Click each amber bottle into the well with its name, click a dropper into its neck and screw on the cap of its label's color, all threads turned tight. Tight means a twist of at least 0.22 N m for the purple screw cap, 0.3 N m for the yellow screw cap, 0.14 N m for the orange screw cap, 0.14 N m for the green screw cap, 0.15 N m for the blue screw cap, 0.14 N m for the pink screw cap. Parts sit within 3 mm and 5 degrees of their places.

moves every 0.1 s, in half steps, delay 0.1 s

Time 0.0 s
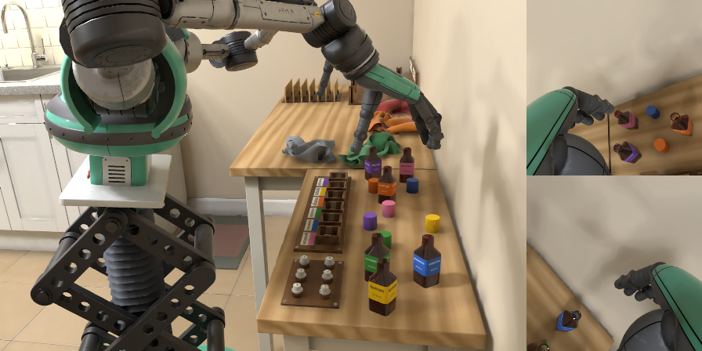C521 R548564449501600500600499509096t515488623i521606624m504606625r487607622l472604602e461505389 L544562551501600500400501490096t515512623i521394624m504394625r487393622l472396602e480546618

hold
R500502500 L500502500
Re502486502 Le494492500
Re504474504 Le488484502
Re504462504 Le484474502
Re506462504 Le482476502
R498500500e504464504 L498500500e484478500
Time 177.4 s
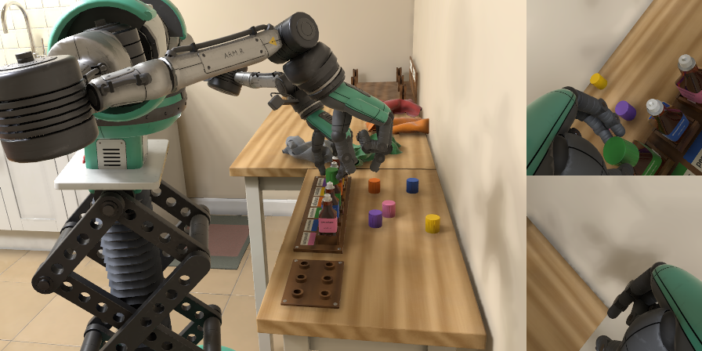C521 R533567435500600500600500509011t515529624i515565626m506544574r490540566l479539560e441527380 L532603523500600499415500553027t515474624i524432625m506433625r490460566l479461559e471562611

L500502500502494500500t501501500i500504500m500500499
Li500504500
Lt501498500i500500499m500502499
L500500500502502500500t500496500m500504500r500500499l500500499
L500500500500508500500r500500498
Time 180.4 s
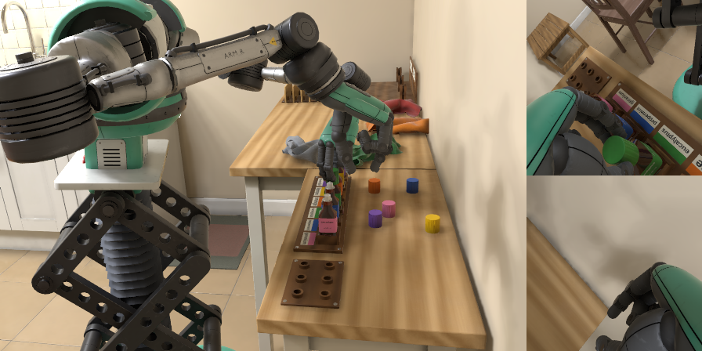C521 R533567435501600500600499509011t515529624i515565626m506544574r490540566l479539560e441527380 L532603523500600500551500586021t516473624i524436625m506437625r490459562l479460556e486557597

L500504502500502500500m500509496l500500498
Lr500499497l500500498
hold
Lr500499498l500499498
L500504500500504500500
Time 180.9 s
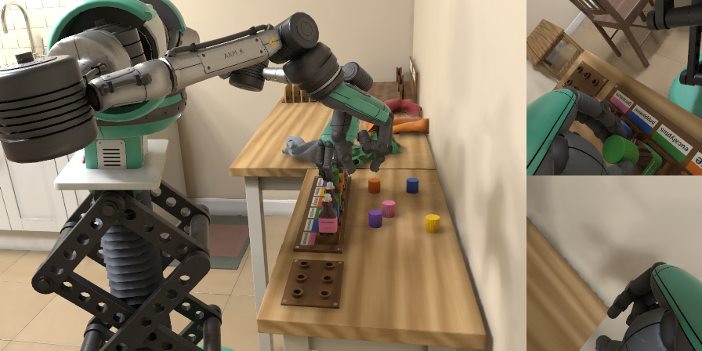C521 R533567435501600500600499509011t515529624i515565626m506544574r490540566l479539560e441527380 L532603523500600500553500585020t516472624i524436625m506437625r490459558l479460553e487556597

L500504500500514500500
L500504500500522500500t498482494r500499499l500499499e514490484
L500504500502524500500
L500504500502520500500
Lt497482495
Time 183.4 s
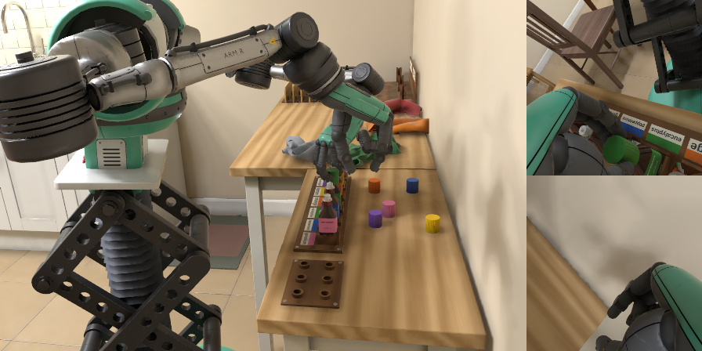C521 R533567435501600500600499509011t515529624i515565626m506544574r490540566l479539560e441527380 L532603523500600500576500565022t516473624i524436625m506437625r489457556l478458551e491554590

Li500501500m500502500r500501503l501501502
L500500502500506500500t498497500m500502500r500501503l501501503
L500500500500516500500r500501503
L500500500500524500500t498498499r500501503l500501502
L500500500500524500500t499498499m500501499
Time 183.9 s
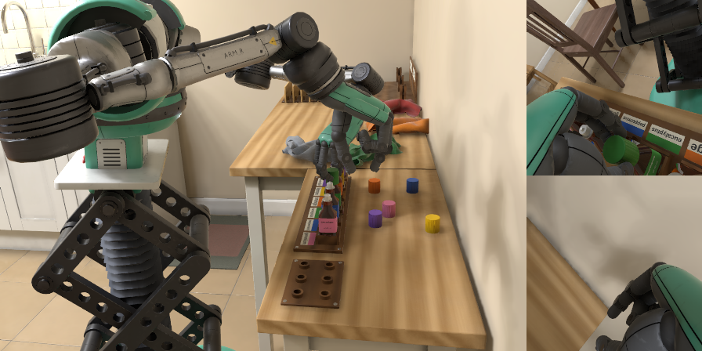C521 R533567435501600500600499509011t515529624i515565626m506544574r490540566l479539560e441527380 L532603523500600500576500565023t515474625i524435625m506436626r490458560l479459554e491554589

L498500502502516500500t499499500i500501500m500500499r500500499
L498500502502508500500t501500500i500499500m500499500l500499499
Lt500501500m500498501
Lt500502500i500498500m500497501
Lt500502500i500497500m500497500
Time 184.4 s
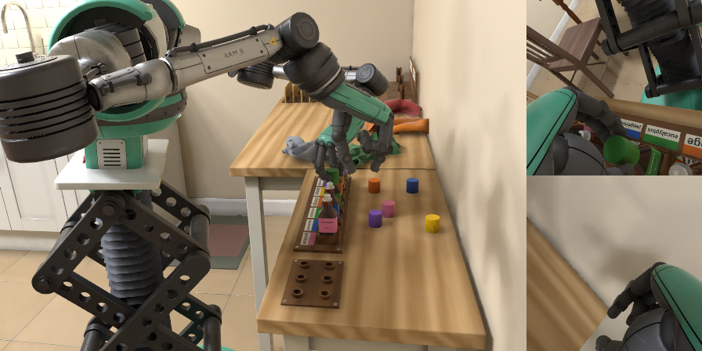C521 R533567435500600500600500509011t515529624i515565626m506544574r490540566l479539560e441527380 L532603522500600500584500555025t515475625i524434626m506436625r490459560l478459554e493553586

Lt500505500i500495500m500493500
Lt500504500i500494500m500493500r500500502l501501503
Lr500499503l501502503
Li499498500r500500504l500500503
Lr500500502l500500502
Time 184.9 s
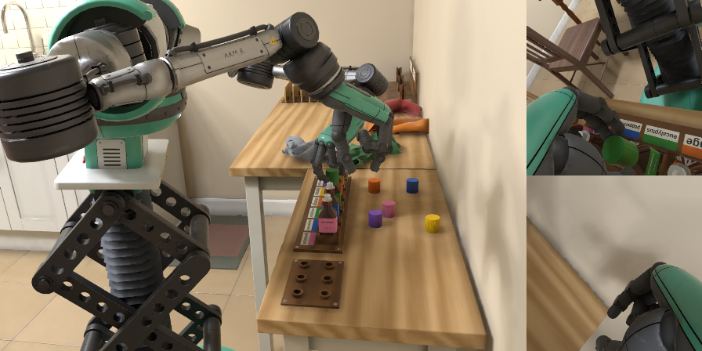C521 R533567435501600500600499509011t515529624i515565626m506544574r490540566l479539560e441527380 L532603523500600500584500555037t515480625i524427626m506427626r490459561l479460556e493553587

Lr500500502l500500502
Lr500500502
hold
Lt500499500r500501501
Lr500501501l501501501
L500492500
L500474500
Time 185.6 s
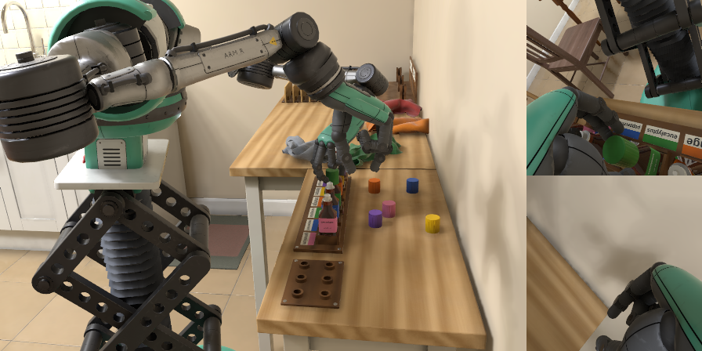C521 R533567435501600500600500509011t515529624i515565626m506544574r490540566l479539560e441527380 L532603523500600500584500555038t515479625i523427626m506427626r490460566l479461559e493553586

L504460498500494500500t500502500i500499500m500499500
L516458492500480500500
L530468479500462500500e506486502
L547484467500442500500e504492498
L557504461500428498500e500502498
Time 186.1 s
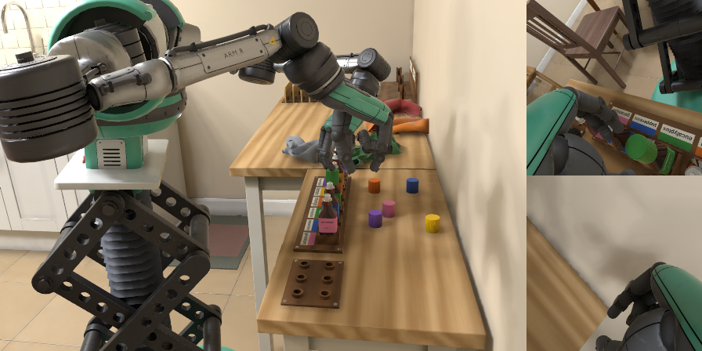C521 R533567435501600500600499509011t515529624i515565626m506544574r490540566l479539560e441527380 L536595520500600500573500569040t515481625i523426626m506426626r490460566l479461560e494551587

L559518461500418498500e494512502
L555532463500416498500e490518508
L549544467498414498500e486524512
L539556471498416498500
L530564479500420498500
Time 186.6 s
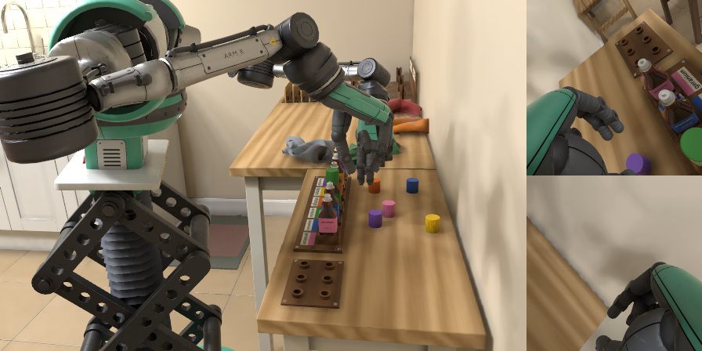C521 R533567435501600500600499509011t515529624i515565626m506544574r490540566l479539560e441527380 L550602511499600500511500599040t515481625i523426626m506426626r490460566l479461560e493553587

L518564486500432498500
L510554492500448498500
L504538496498468498500
L500520500498484498500
hold
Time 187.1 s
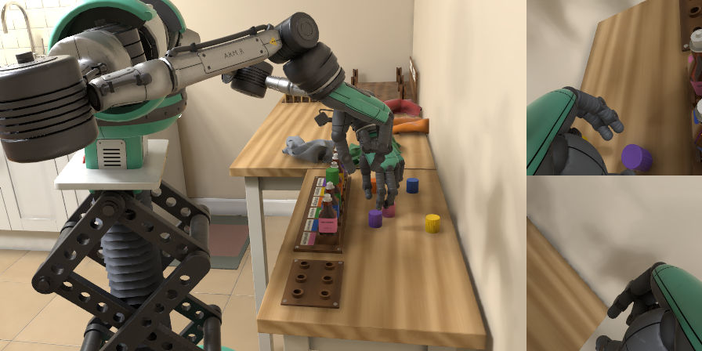C521 R533567435500600500600500509011t515529624i515565626m506544574r490540566l479539560e441527380 L554614508499600500466500594040t515481625i523426626m506426626r490460566l479461560e488559590

hold
hold
L500512500
L500524500502500500500
L498536500
L498536500
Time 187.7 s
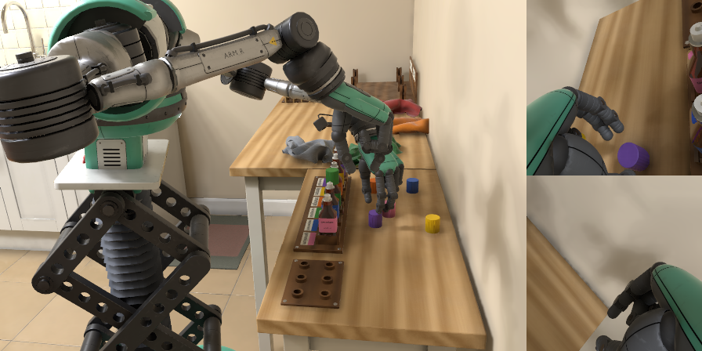C521 R533567435501600500600499509011t515529624i515565626m506544574r490540566l479539560e441527380 L554617508500600500465500594040t515481625i523426626m506426626r490460566l479461560e488561590

L500532500
L500522500
L500512500
hold
hold
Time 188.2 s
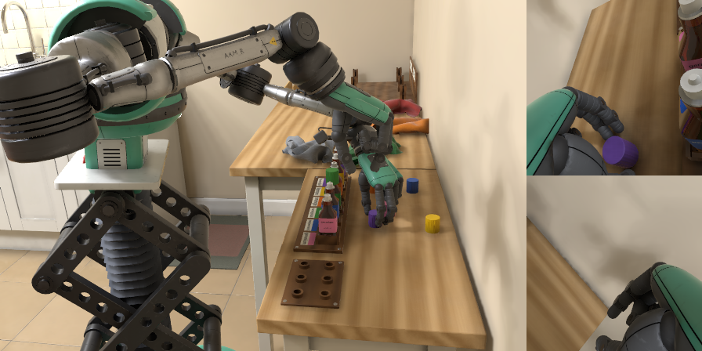C521 R533567435500600500600500509011t515529624i515565626m506544574r490540566l479539560e441527380 L554624508500600500465500594040t515481625i523426626m506426626r490460566l479461560e487563588

Lt500496500i500504500m500504500
Lt500494500i500506500m500506500
Lt500494500i500506500m500506500
Lt500495500i500506500m500506500
Lt500495500i500506500m500506500
Lt500495500i500506500m500506500
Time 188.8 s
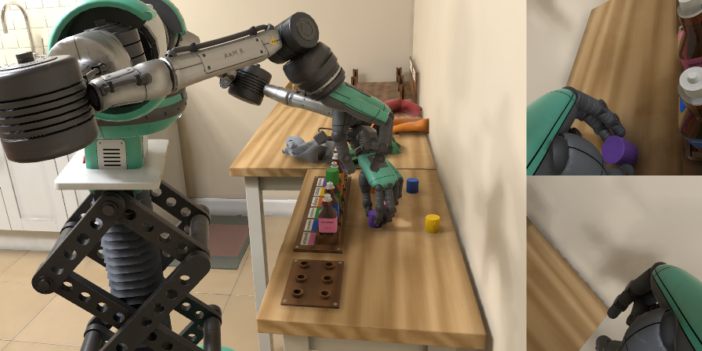C521 R533567435501600500600500509011t515529624i515565626m506544574r490540566l479539560e441527380 L554624508500600500465500594027t515475625i523432626m506432626r490460566l479461560e487563588

Lt500500499i500506500m500502499
Lt500496499i500502499m500503498
Lt501492498i500502499m500503498r500500497l500500498
Ll501500497
Lr500500497
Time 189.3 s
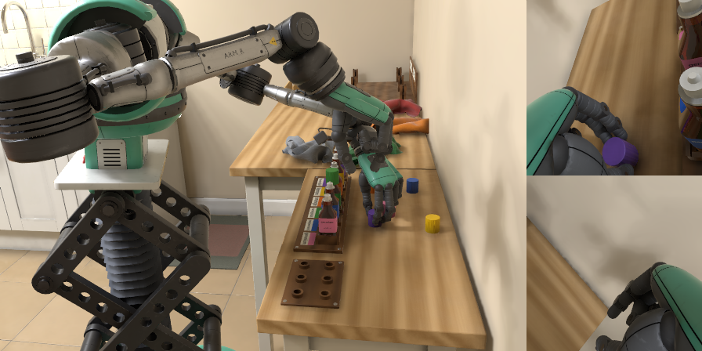C521 R533567435500600500600500509011t515529624i515565626m506544574r490540566l479539560e441527380 L554624508500600500465500594023t515474625i524436626m506436625r490460565l479461559e487563588

Li499503499r500500497l501500497
Lm500504499r500500497
hold
L500490500500498500500r500499498l500499499
L500472502500492500500e504484514
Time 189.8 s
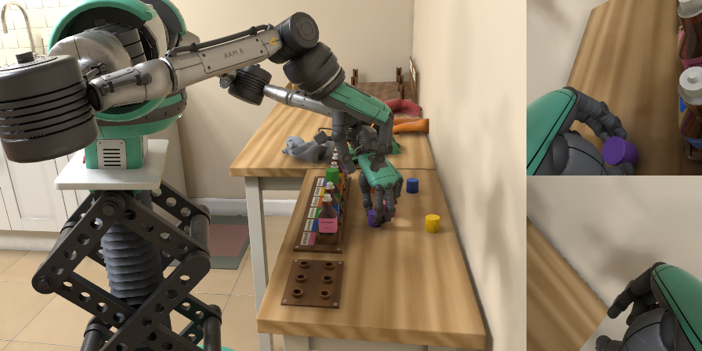C521 R533567435501600500600500509011t515529624i515565626m506544574r490540566l479539560e441527380 L554624508500600500465500594023t515473624i524436626m506435626r490460561l479461555e487563588

L498448508500480498500
L496430516500464498500m500503499r500499499l500499499
L493420532500446500500
L489414554500430502500
L486422574500420502500
